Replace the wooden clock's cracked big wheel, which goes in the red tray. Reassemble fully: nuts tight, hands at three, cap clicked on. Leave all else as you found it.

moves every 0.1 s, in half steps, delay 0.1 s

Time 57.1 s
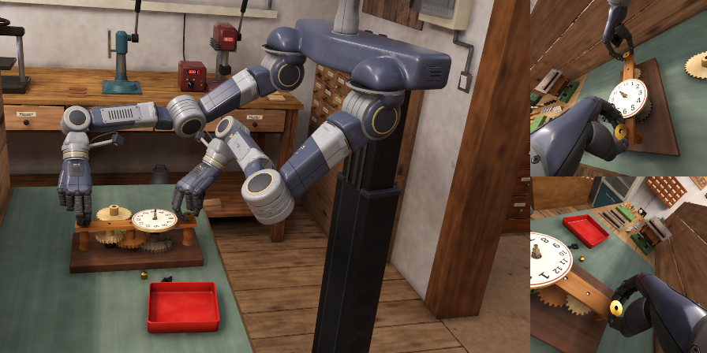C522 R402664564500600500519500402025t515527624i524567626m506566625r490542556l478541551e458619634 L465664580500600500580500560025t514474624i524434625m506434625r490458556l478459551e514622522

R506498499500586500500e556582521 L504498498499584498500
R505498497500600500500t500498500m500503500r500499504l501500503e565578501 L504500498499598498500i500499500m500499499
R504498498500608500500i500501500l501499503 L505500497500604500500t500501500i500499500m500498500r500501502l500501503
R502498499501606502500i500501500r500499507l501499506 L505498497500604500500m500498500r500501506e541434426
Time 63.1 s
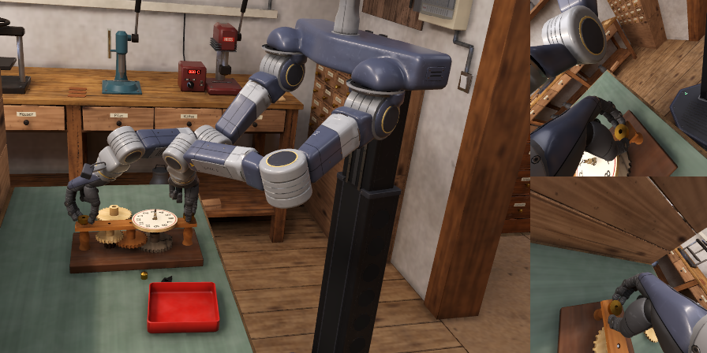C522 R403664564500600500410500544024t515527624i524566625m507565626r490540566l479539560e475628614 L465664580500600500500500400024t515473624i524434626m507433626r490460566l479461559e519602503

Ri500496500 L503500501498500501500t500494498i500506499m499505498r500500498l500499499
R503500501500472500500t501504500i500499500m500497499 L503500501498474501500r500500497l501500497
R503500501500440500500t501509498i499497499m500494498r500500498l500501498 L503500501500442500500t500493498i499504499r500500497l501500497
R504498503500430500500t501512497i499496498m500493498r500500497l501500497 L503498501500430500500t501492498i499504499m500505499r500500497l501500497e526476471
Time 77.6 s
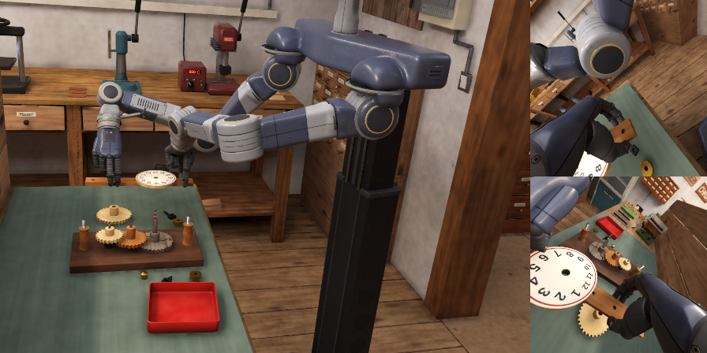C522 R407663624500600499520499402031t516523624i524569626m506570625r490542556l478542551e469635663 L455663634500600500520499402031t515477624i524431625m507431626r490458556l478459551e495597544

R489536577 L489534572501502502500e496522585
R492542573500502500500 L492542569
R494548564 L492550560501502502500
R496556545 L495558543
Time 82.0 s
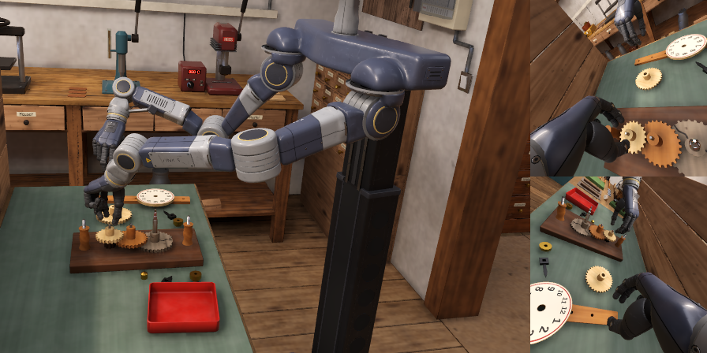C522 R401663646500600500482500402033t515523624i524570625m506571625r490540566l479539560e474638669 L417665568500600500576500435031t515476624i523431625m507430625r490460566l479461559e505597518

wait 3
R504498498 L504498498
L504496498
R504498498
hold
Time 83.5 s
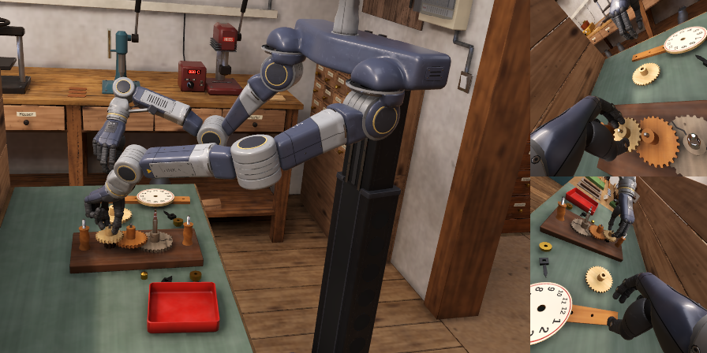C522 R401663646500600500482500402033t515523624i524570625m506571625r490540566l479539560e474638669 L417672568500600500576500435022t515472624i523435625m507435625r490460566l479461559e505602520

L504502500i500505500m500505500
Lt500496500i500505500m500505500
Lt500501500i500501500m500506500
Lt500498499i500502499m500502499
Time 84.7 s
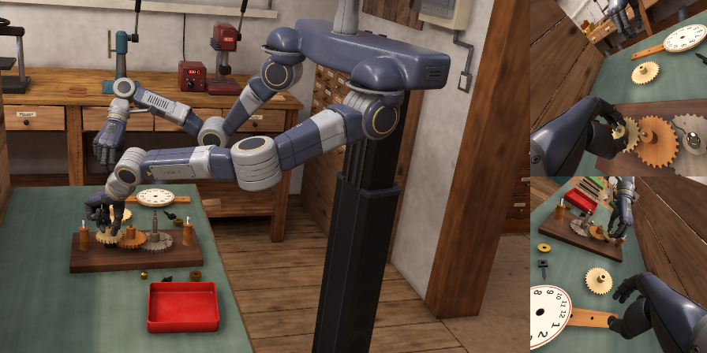C522 R403663642500600500480500402028t515526624i523568625m506570625r490540566l479539559e475639667 L417673568500600500576500435014t515469624i524439625m506440625r491460560l479460555e505602520

R536500412500508500500t501509498i500496499m500496499r500500497l500500498 L504464500l500499498e496474493
R539500400500510500500t500498500i500501500m500499500r500500501l500500501 L504440500m500505498r500499498l500499498
R541500399500512500500r500500501l500500501 L504424498t501489497
R543500398500510500500m500502501r500500502 L504422498r499499499l500499499
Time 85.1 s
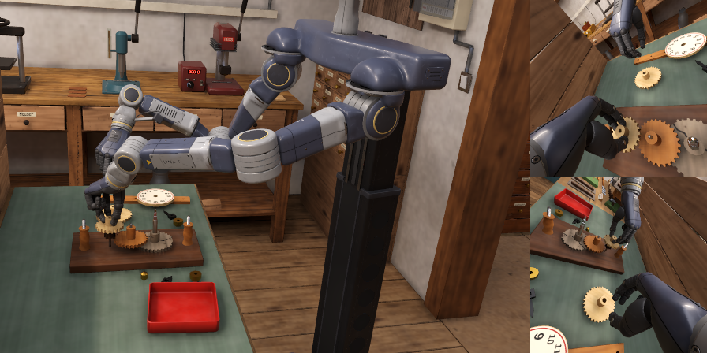C522 R410664621500600500473500404026t515527624i524568625m506568625r490540566l478539560e482645660 L417661568500600500576500435014t515469624i524439625m506440625r491460558l479459552e505595517

R542500396500510500500 L506434490500496500500r499499499l500499499
R540500397500510500500 L520460447500476500500t501488497i499508498e529460454
R542500396500510500500 L538486402500456500500t501487496r500499499
R542500396501510502500 L544500388500452500500i498508497r500498499
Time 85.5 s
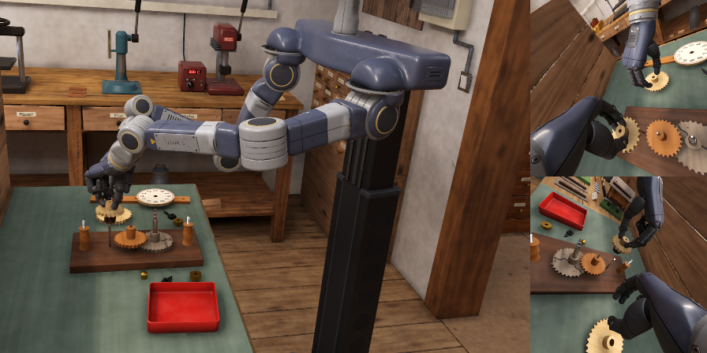C522 R419664599501600500466500406030t515524624i524569625m506569625r490540566l478539560e486648653 L421652557500600500586500449014t515469624i524440626m506441625r490459557l478458551e511587507

R544500395501510502500 L543506398500456500500m500506498e552472447
R542500401498510501500 L536530415500462500500e538484465
R537500410498510501500e495496476 L527558433500468500500
R528502430498508501500 L518580455500478500500
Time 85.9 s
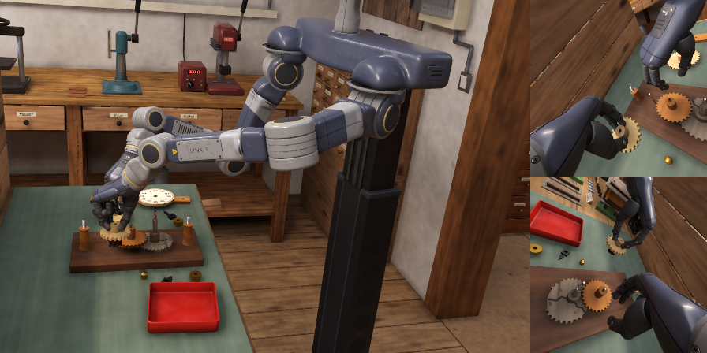C522 R428664577500600501459501409030t515524624i524569625m506569625r490540566l478539560e487648647 L429659537500600500597500476014t515469624i523439625m506441625r490457556l478458551e521584498

R518500455498506501500 L512588474500486500500e504548503
R510498479 L505570488e497538508
R504500496 L504546498e496528509
L503520501e496516506
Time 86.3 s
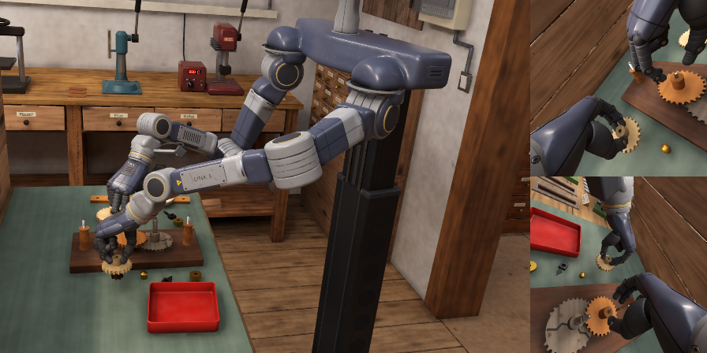C522 R430665571500600500457500410030t515524624i524569625m506569625r490540566l478539560e487648645 L430674533500600500598500482014t515469624i523439625m506441625r490457556l478458551e521592498

Le497504504
hold
hold
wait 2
R501498502 L502498504
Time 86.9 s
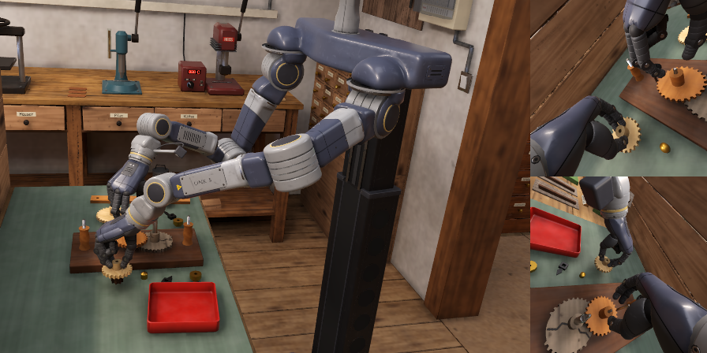C522 R430665571500600500457500410030t515524624i524569625m506569625r490540566l478539560e487647645 L430675533500600500598500482014t515469624i523439625m506441625r490457556l478458551e521592498

R500498504
L502498504
hold
hold
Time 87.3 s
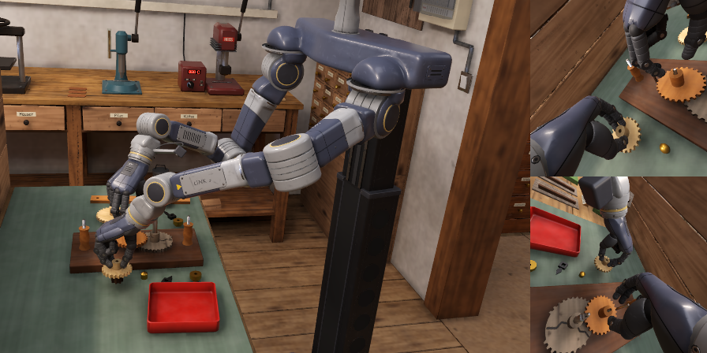C522 R430664571500600500457500410030t515524624i524569625m506569625r490540566l478539560e487647645 L430675534500600500598500482014t515469624i523439625m506441625r490457556l478458551e521592499

hold
R505506502
R507516501
R505524502
R503530501t500503500i500497500m500495500
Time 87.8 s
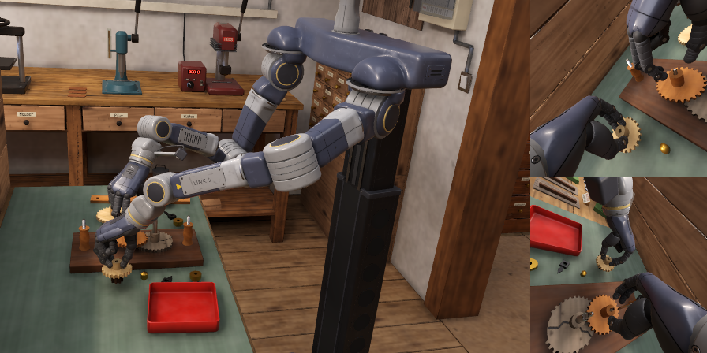C522 R430668571500600500457500410030t515524624i524569625m506569625r490540566l478539560e489648646 L430675534500600500598500482014t515469624i523439625m506441625r490457556l478458551e521592499

R501528502t500504500i500496500
R501520502i500496500m500494499
R503510501502500499500t500503500i500496500m500494499
R503502501t500503500i500496500m500495500
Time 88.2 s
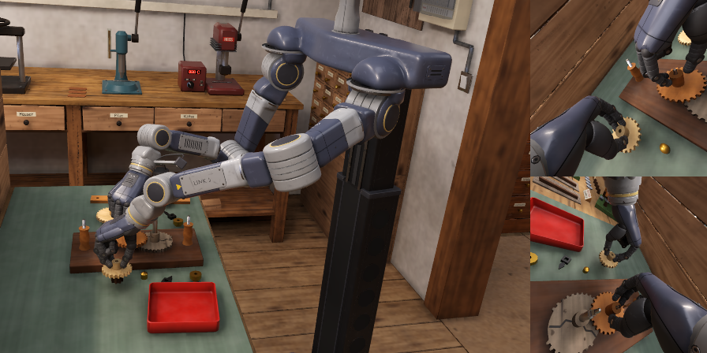C522 R430672571500600500457500410020t515528624i524565625m506562625r490540566l478539560e490649646 L430675534500600500598500482014t515469624i523439625m506441625r490457556l478458551e521592499

Rt500503500i500496500m500496500
Rt500503500i500495500m500501500
Rt500498500i500495500
Rt500502500i500499500m500498500
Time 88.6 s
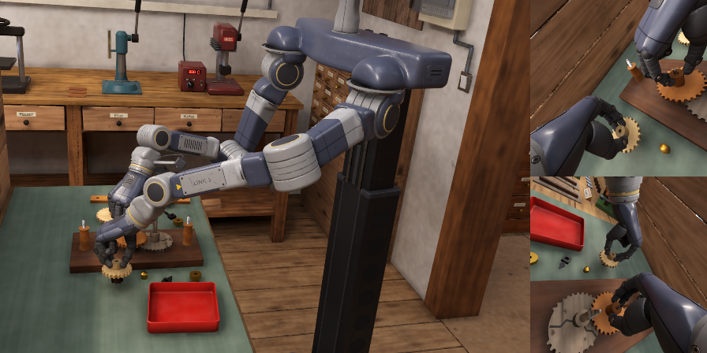C522 R430672571500600501457501410017t515529624i524561626m506562625r490540566l478539560e490649646 L430675534500600500598500482014t515469624i523439625m506441625r490457556l478458551e521592499

Rt501507499i499498499m500495499r500500498l501500499 L502504504
Rt501509498i499497498m500494498r500500497l501500497 L502510504
Rt500507498m500496498 L503512501
Rt500507498m500495498r500500497l501500497 L502510499t501490497i499506498m500504498
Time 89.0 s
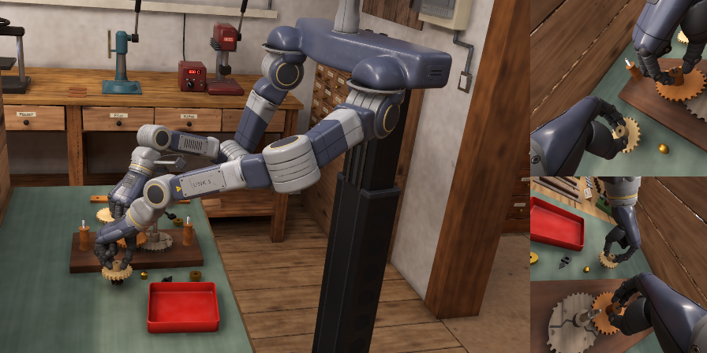C522 R430672571500600501457501410015t515530624i524561625m507560625r490540564l479539557e490649646 L430677534500600500598500482014t515469624i523439625m506441625r490457556l478458551e521593499

Rt500509498i499496499r500500497l501501497 L503506501t500497499i500502499m500501499
R503496501 L502500504500502500500t500501500i500499500m500499500
R501482502r500500497l500500498 Lt500502500i500498500m500498500
R501464502m499494498l500500498 L503496501t500503500i500497500m500497500
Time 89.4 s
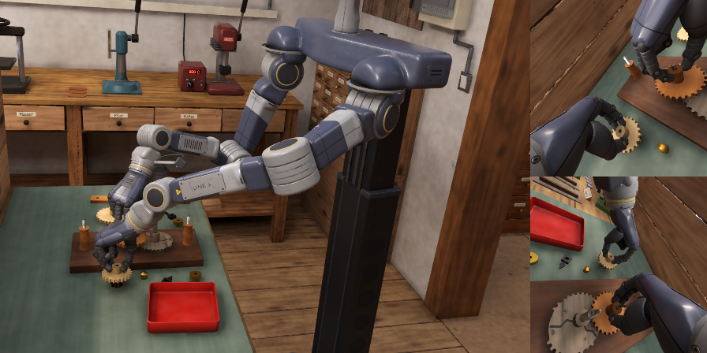C522 R430671571500600501457501410015t515531624i523561625m507561626r490540560l479540554e490649646 L429678534500600500598500481017t515471624i524438625m506439625r490457556l478458551e521594499

R503440501r500501497l500500498 L503484501t500504500i500496500m500496500
R503422501 L504466503i500495500m500494500r500501502l500501501
R501422502 L504442503t500504500i500494500m500492500r500501504l501503503e502464490
R502436513500502500500t501511497i499494498r499501499l500501499 L505424506i500495500r500503505l500502505e502452490
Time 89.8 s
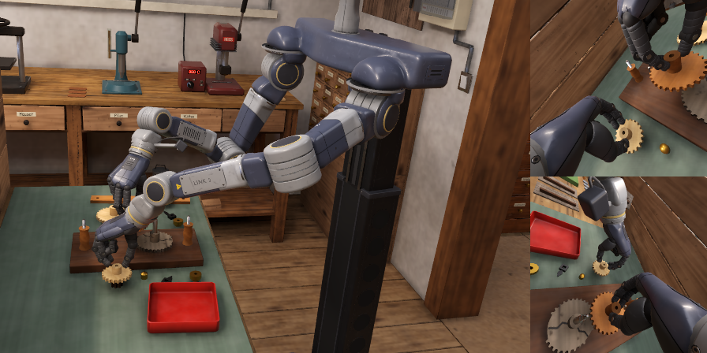C522 R430657571500600501457500410014t515531624i523561625m506559625r490541558l479540552e483646644 L430671534500600500598500481027t515475624i524432625m506433625r490458558l478460552e521590498

R509464563500508500500t501512496m500495498 L513416529500504500500r500501506l500501503e504448491
R514488612500514500500t502513496i499493498r500501499e544524543 L522420558500510500500l500500502e499450498
R519500627499516498500t502513496i499490497m500496498r500501499l500501499 L532446582499514498500r500500504l501500502e490466507
R516504617500516500500 L533470593500516500500r500500502e484478513
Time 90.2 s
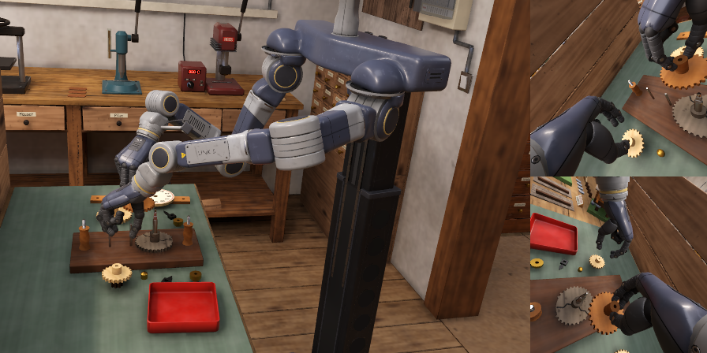C522 R432652590500600500449500414011t514533624i524562626m506556624r490542557l478541551e490649650 L434655544500600500597500475033t515477624i524429625m506429625r490459564l478461556e522579497

R514534598502512499500i498489497m500497499r500501499 L535492597500518500500r500500502l500500502e478492518
R508558579502510499500 L535498592500518500500r500500501l500500502e473494522
R507580555500508500500 L534502590502516499500
R506588535 L534500586502516499500
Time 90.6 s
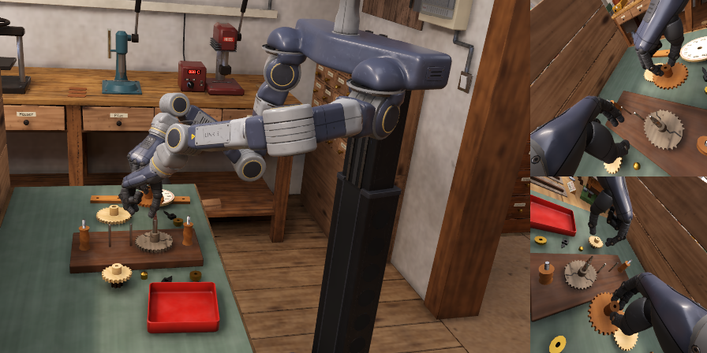C522 R434663607500600500442500418010t514533624i524561626m506555624r490543556l478542551e506655654 L441654565500600500593500463033t515477624i524429625m506429625r490460566l478461559e517577501

R505574520502502499500 L529498566500512500500
R504548509 L519498542500508500500
R503522501 L508500521
R502506499
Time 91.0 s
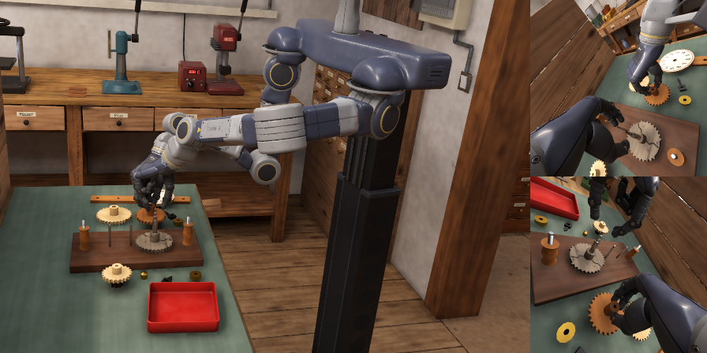C522 R435675610501600500441501419010t514533624i524561626m506555624r490543556l478542551e514656654 L445654575500600500590500456033t515477624i524429625m506429625r490460566l479461559e514578504

hold
hold
hold
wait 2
L504500498
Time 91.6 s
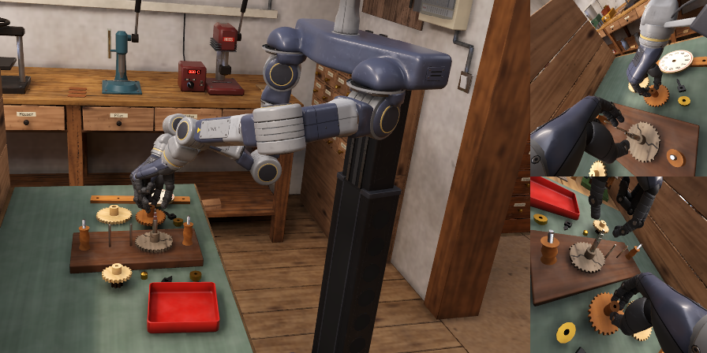C522 R435675610500600500441501419010t514533624i524561626m506555624r490543556l478542551e514656653 L445654575500600500590500456033t515477624i524429625m506429625r490460566l479461559e514578504

Rt504513497i498489496m500499500
hold
hold
hold
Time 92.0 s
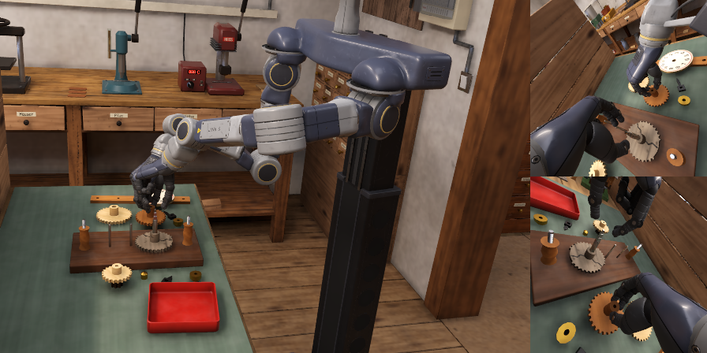C522 R435675610501600500441501419011t515533624i525561626m506556625r490543556l478542551e514656653 L445655575500600500590500456033t515477624i524429625m506429625r490460566l479461559e514578504

R503504501 L501510502
R502508499 L501524502e491510509
R500512500t503510497m500499500 L501536502
R501510502t502506498i498493497m500501500 L503544501
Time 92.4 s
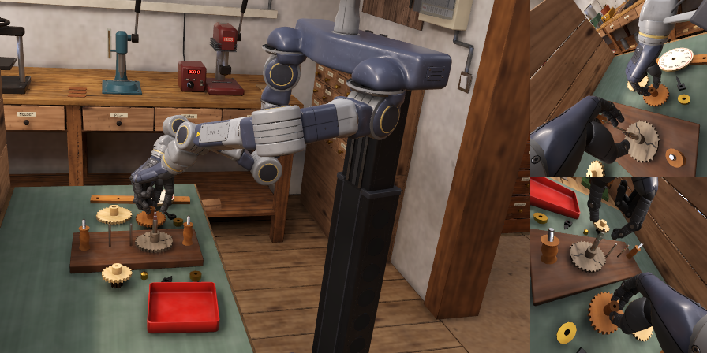C522 R435677610501600501441501419011t515533624i525561626m506556625r490543556l478542551e514656653 L445659575500600500590500456033t515477624i524429625m506429625r490460566l479461559e513580505

R503504501t501502499i499498499m500501500 L502548499
R503500501498502501500t500499500i500501500 L502548499
Rt500499500i500502500m500502500 L503548501e494530510
R502498499t500497500i500503500m500504500 L503546501t500497500i500504500m500504500e496528509
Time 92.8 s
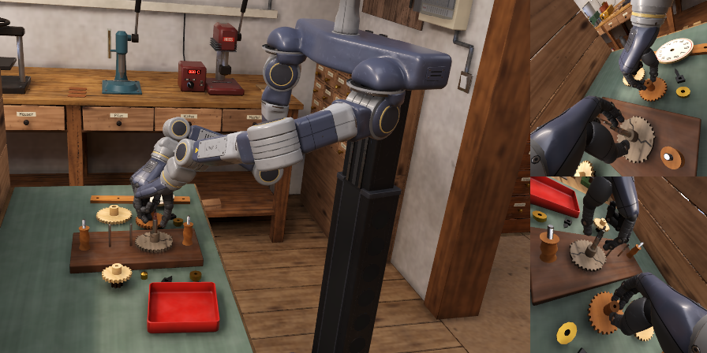C522 R435677610500600500441500419014t514531624i524563626m506557624r490543556l478542551e515656653 L445670575500600500590500456033t515477624i524429625m506429625r490460566l479461559e512588506

R502484499t500496500i500504500m500505500 L502538499i500505500e496526509
R503470501m500507500r500499502l500499502 L503528501t500497500i500505500m500505500e498520505
R503460501t501493500i500506500m500511501r500499504l500499503 L503516501t500497500i500505500m500505500
R490460503500504500500t501495500r500497505l501497504 Li500505500m500505500
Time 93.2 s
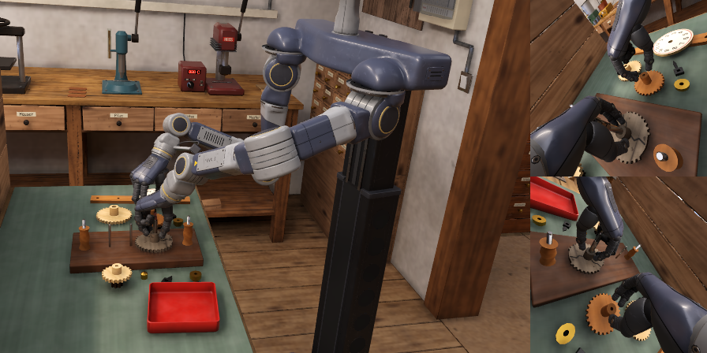C522 R435672610500600500441500419025t514526624i524568626m506565625r490542558l478541552e513656654 L444677575500600500590500456023t515473624i524435625m506435625r490460566l479461559e512592507

R434474520500518500500i499503500r500499506l501499505 Lt500497500i500505500m500505500
R382492537500532500500 Lt500497500i500505500m500505500
R381504540500532500500r500501503l500500503 Lt500499500i500501499m500501499
R412510529501524502500r500500502 Lt501494498i499503498m500503498r500500499l500500499
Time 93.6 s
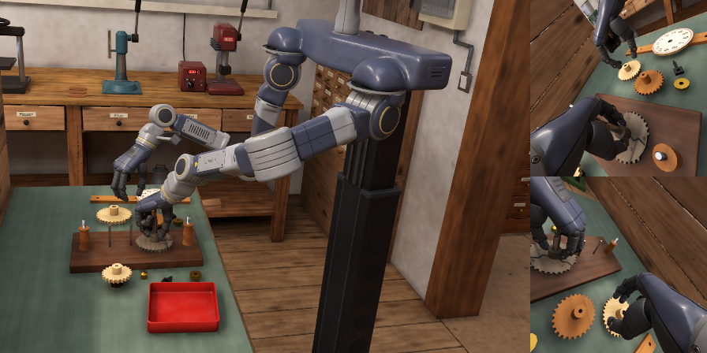C522 R415670616501600500427500431033t515523624i524571626m506571625r490541564l479539557e498653655 L444677575500600500590500456019t515473624i524439626m507438626r490460566l479461559e512592507

R454518516501514502500r500500502l500500502 Lt501487496i499504498m499504497r500500497l501500497
R485524505501506502500 Lt501490498i499503500m499504499
R498518501 Li499504499r500500497l501499497
R502506499 Lt500493499r500500497l501499498
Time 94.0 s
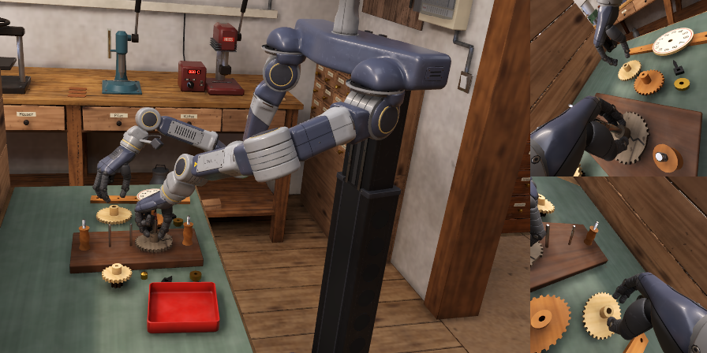C522 R408674618500600500423500436033t515523624i524571626m506571625r490541566l478539559e495652655 L445677575500600500590500456018t515470624i524438625m506437625r490460563l479461556e512592507

Lt500493498m500505498l500500498
L502496499r500500497l500500498
L502482499
L503462501t500492498r500499497l500499498
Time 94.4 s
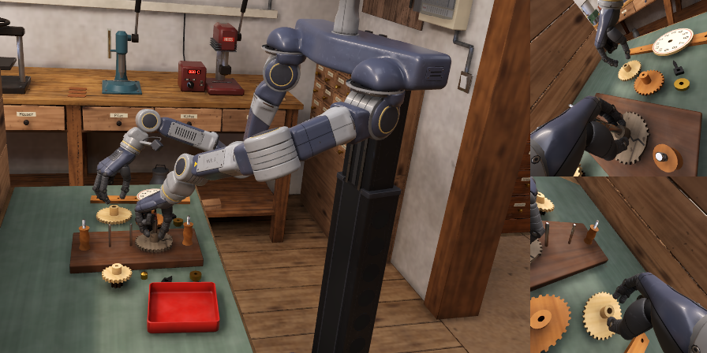C522 R408674618500600500423500436033t515523624i524571626m506571625r490541566l478539559e496652655 L444675575500600500590500456018t515471624i523439625m506438625r490460560l479460553e512591507

L504440500
L504422500e503448492
L502414499t500491498r499499498l500499499e503440492
L502416499t500490497i500505499m500505498e504442496
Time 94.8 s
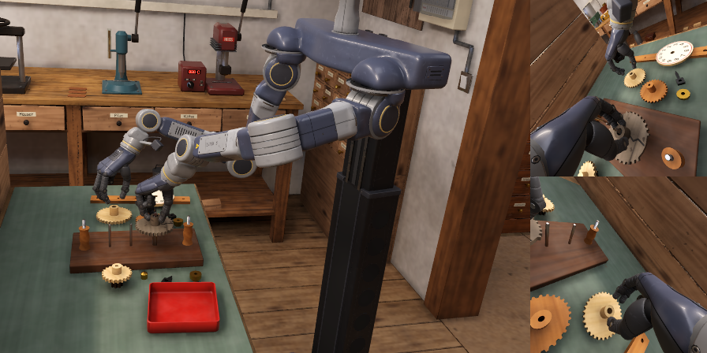C522 R408674618500600500423500436033t515523624i524571626m506571625r490541566l478539559e496651655 L444660575500600500590500457018t515471624i523439625m506438625r490459557l479459552e513581505

R503500501 L504424500t500488497m500506498
L507432492500498500500r500499499
L527460451500494500500t501487496i499506498m500508497
L547486407500488500500i498507498e574478443
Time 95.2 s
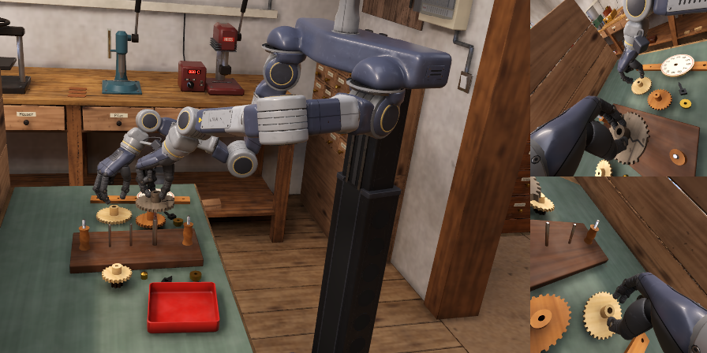C522 R408674618500600500423500436033t515523624i524571626m506571625r490541566l478539559e496651655 L447647571500600500591500458017t514470624i524440625m506438625r490458556l478458551e518573500

L555500392500486500500e585484442
L554506399500488500500e581492452
L549514406500488500500t501491498i500504499m500506498e581500457
L546524410499488498500e575502467
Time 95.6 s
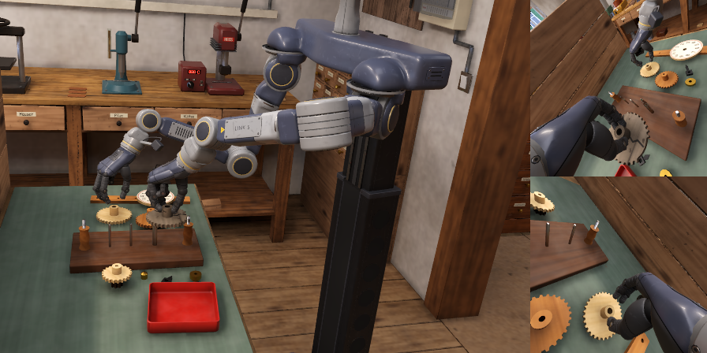C522 R408674618500600500423500436033t515523624i524571626m506571625r490541566l478539559e496652655 L458648548499600500595501468017t514471624i524440625m506438625r490457556l478458551e537570489

L545532412499490498500e573508472
L545540412500490500500i499504499e570514478
L545544415500490500500e567516482
L543546416500490500500e558516486
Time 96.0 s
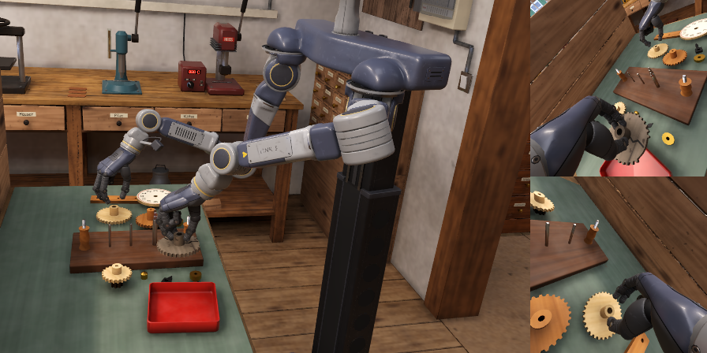C522 R408674618500600500423500436033t515523624i524571626m506571625r490541566l478539559e496652655 L467657529500600500597500475017t514471624i524440625m507438625r490457556l478458551e553573484

L541550421500490500500
L537554432499490498500
L523550457
L509538482
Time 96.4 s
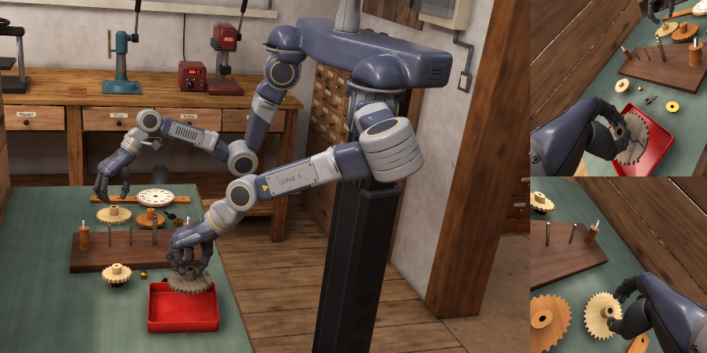C522 R409674618500600500423500436033t515523624i524571626m506571625r490541566l478539559e496651655 L474668514500600500598500481017t514471624i524440625m507438625r490457556l478458551e562578482

L504520498
L501504502
hold
hold
hold
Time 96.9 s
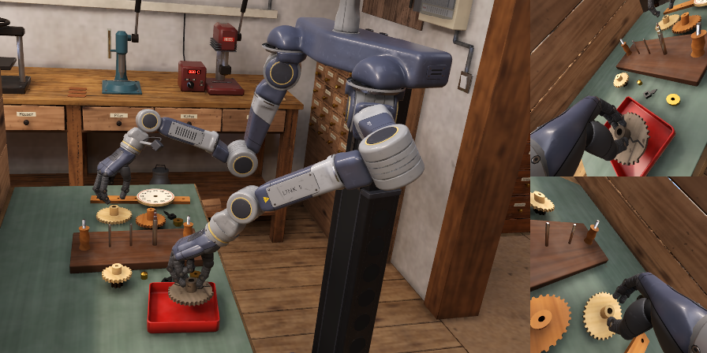C522 R408674618500600500423500436033t515523624i524571626m506571625r490541566l478539559e496651655 L475671514501600500598499481017t514471624i524440625m507438625r490457556l478458551e562580482

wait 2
L499498503
hold
L502498504501498502500
hold
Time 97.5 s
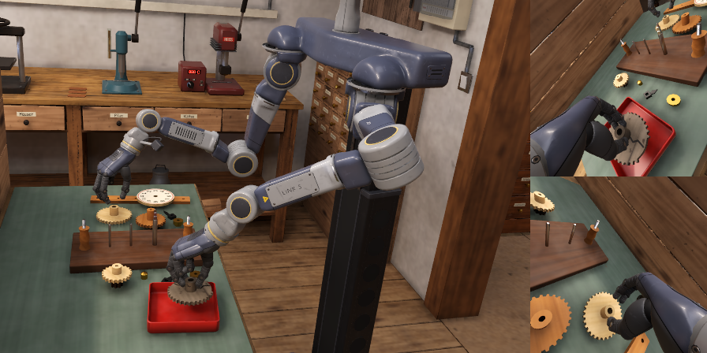C522 R408674618500600500423500436033t515523624i524571626m506571625r490541566l478539559e496651655 L474671514501600500598499481017t514471624i524440625m507438625r490457556l478458551e562580482

L501500502
R501506502 L500510504
R500516504 L501524506
R502526504 L501536506e489524501
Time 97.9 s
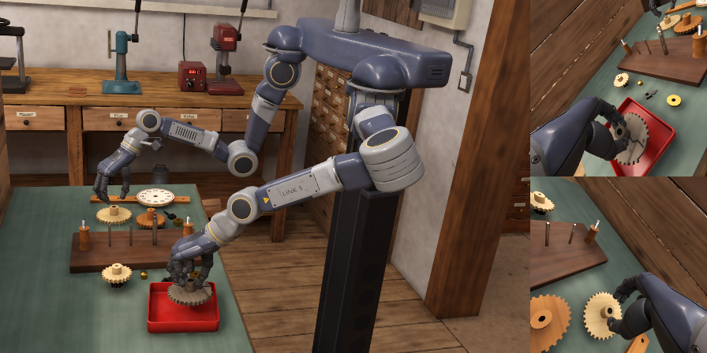C522 R408675618500600500423500436033t515523624i524571626m506571625r490541566l478539559e497651655 L474672514500600500598500482017t514471624i524440625m507438625r490457556l478458551e562583482

R501530502t500504500i500495500m500496500 L502540504e486528503
R501526502t500505500i500494500m500495500 L502534504e492524502
R503518501i500494500m500495500 L501522502t502492498i499503499m500504498e496520502
R503510501t500504500i500494500m500495500 L501510502500502500500t501497500i500501500m500502500
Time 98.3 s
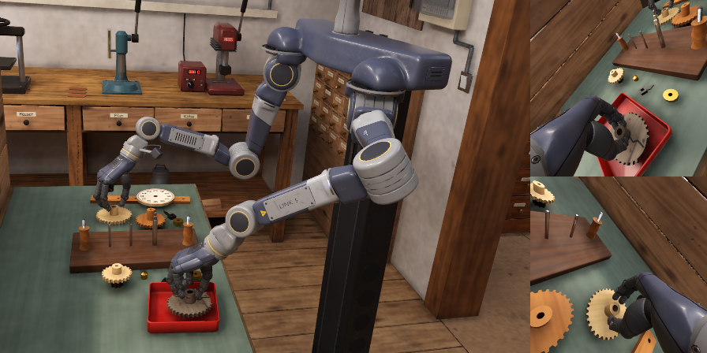C522 R408681618500600500423500436025t515526624i524566626m506567625r490541566l478539559e498652654 L474680515500600500598500482017t514471624i524440625m507438625r490457556l478458551e560588482

Rt500504500i500494500m500495500 Lt500501500i500499500m500499500
R501500502t500504500i500494500m500495500 L503498501498502501500t499502500i500498500m500498500
Rt500501500i500498500m500499500 L503496501t499503500i500497500m500496500
Rt501506498i499496498m500498498 L501482502t500504500i500496500m500496500
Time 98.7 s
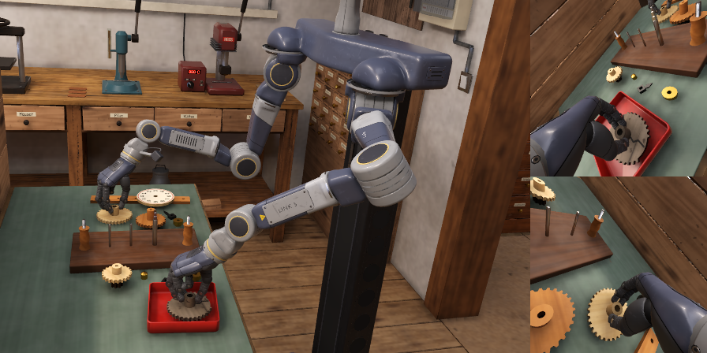C522 R408682618500600500423500436019t515528625i524561626m506562626r490541566l478539559e498653654 L474681515500600500598500481021t515473624i524438626m507436626r490457556l478458551e560588482

Rt501512496i499494497m500496497r500500497l501500497 L501462502i500494500m500496500r500502503l500501503
Rt501516495i499492497m500494497 L502440504t501501500i500494500m500496500r500502506
Rt501514496r500500497 L492428506r500502506l501503504
Rr500500497l501500498 L450448525r500500502l501501504e447466506
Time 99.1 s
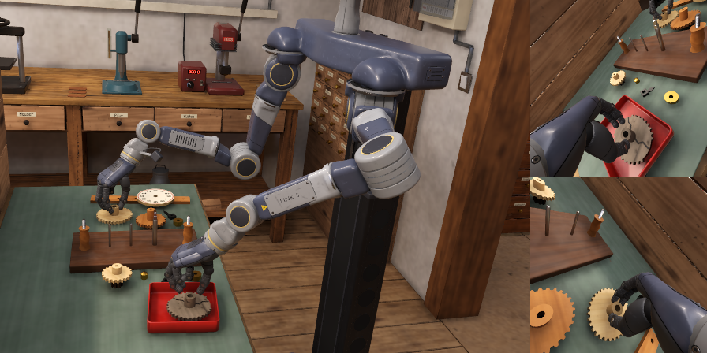C522 R408682618500600500423500436017t515530624i524561625m506562625r490541563l479539557e498653654 L474671515500600500598500481030t515476624i524432626m507431626r490460560l478460554e561579482

Rl500500498e497500504 L406478545r500500502l500500503
Rr500500497l500500498 L389494551r500500502l500500503
R499498503r500500497l500500498 L395498549500498500500
R501482502 L402496545r500500502e403516538
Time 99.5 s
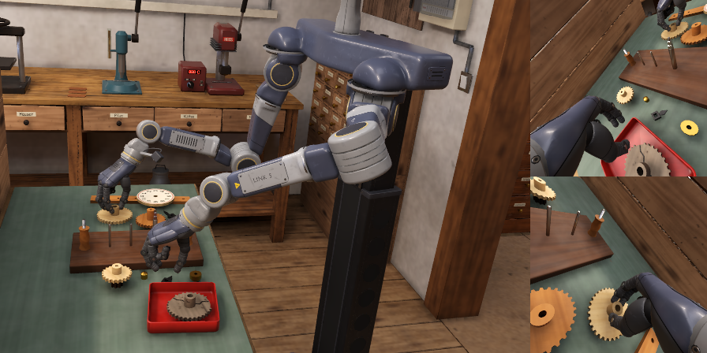C522 R408682618500600500423500436016t515530624i524560625m506562625r491541560l479539554e498653655 L454667523500600500598500481031t515476624i524431626m507430626r490460563l478461558e540581487

R506464499r499501497l500501498 L406498545r500500502l500500501e406516545
R518442487498498501500e487490497 L415496540r500500502e421520544
R526424471500496500500 L429500533e440522541
R536418460500494500500i498493498r500501499l500501499e477488494 L458512519e461522529
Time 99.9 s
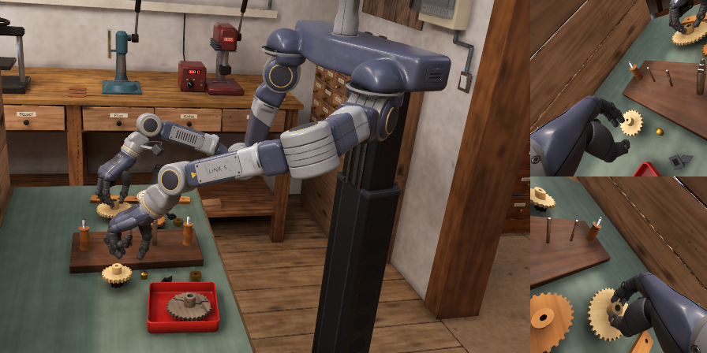C522 R410673616500600500423500436016t515530624i524560625m506562625r490541557l479540552e496651655 L434666532500600500598500481031t515476624i524431626m507430626r490460566l478461559e523585496

R541418453500492500500 L485524505e483520515
R547422447499490498500e468496489 L497516499
R549426442499490498500 L502502499
R557444435499490498500
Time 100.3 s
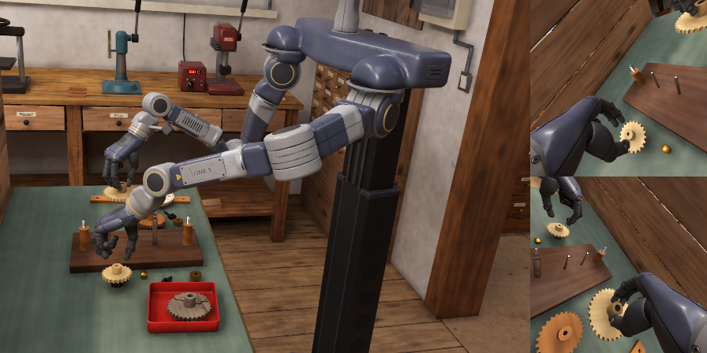C522 R419656606500600500428500431016t515530624i524560625m506562625r490542556l478541551e491650652 L430670534500600500598500481031t515476624i524431626m507430626r490460566l478461559e521588498

R561454429500488500500
R565474425500486500500
R565486425500486500500
R565496425500486500500
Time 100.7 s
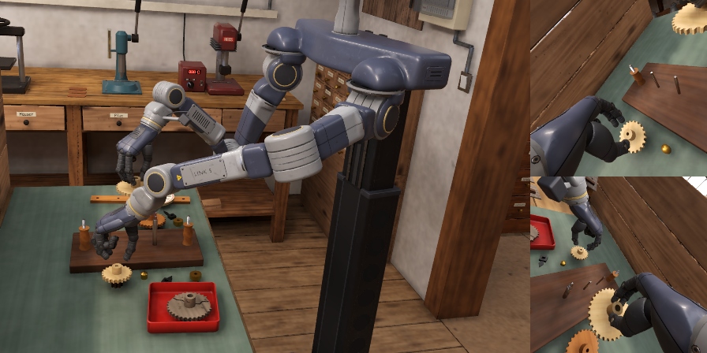C522 R432648590500600500434500425016t515530624i524560626m506562625r490542556l478541551e489649648 L430670534500600500598500481031t515476624i524431626m507430626r490460566l478461559e521588498

R562498428500486500500
R547498447500490500500
R530498467500494500500
R515500486
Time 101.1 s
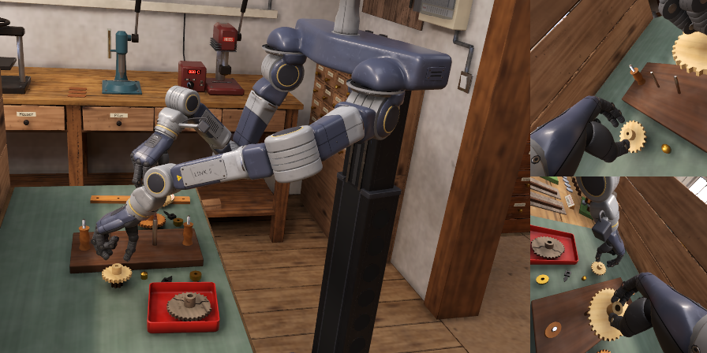C522 R443647576500600501441500419016t515530624i524560626m506562625r490542556l478541551e489649644 L430670534500600500598500481031t515476624i524431626m507430626r490460566l478461559e521588498

R505500497497498499500
hold
R501498502
R503500501
